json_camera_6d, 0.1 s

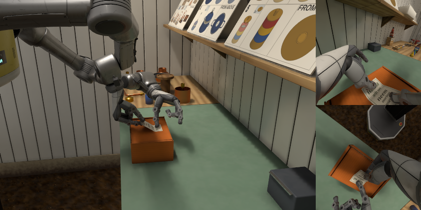R -65 59 1002, 83 47 31, -55 80 24, 0, tips 17 44 134, 18 58 135, 7 48 68, -11 47 60. L 38 63 1001, -1 91 -41, -94 14 32, 50, tips 11 -6 134, 16 -96 135, 7 -47 80, -11 -43 72. Base. Camera 1304, -1 -94 -35
{"right": {"position": [-0.065, 0.059, 1.002], "rotation": [0.133, 0.364, -0.922, -0.547, 0.803, 0.238], "gripper": 0.000, "thumb": [0.017, 0.044, 0.134], "index": [0.018, 0.058, 0.135], "middle": [0.007, 0.048, 0.068], "ring": [-0.011, 0.047, 0.060]}, "left": {"position": [0.038, 0.063, 1.001], "rotation": [-0.348, -0.389, -0.853, -0.937, 0.137, 0.320], "gripper": 0.050, "thumb": [0.011, -0.006, 0.134], "index": [0.016, -0.096, 0.135], "middle": [0.007, -0.047, 0.080], "ring": [-0.011, -0.043, 0.072]}, "base": [0.000, 0.000, 0.000]}

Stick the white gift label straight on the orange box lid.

{"right": {"position": [-0.066, 0.058, 1.002], "rotation": [0.133, 0.364, -0.922, -0.547, 0.803, 0.238], "gripper": 0.000, "thumb": [0.017, 0.043, 0.134], "index": [0.018, 0.058, 0.134], "middle": [0.007, 0.048, 0.068], "ring": [-0.011, 0.047, 0.060]}, "left": {"position": [0.038, 0.071, 1.004], "rotation": [-0.348, -0.387, -0.854, -0.938, 0.136, 0.320], "gripper": 0.050, "thumb": [0.012, -0.005, 0.134], "index": [0.016, -0.097, 0.136], "middle": [0.007, -0.047, 0.080], "ring": [-0.011, -0.043, 0.072]}, "base": [0.000, 0.000, 0.000]}
